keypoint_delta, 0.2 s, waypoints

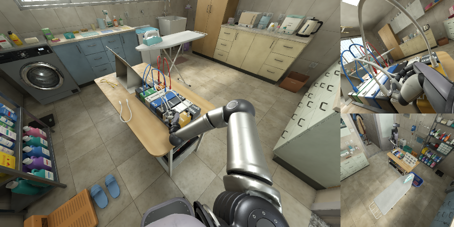R -16 507 475, -65 16 74, 74 -4 67, 3, tips 15 26 91, 16 46 93, 6 37 53, -8 36 47. Base. Head -18 48. Camera 1374, 0 74 67, 100 0 0

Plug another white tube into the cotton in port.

R503498497503500504496500498t501518491i504482485m500500500r500500500 E499500
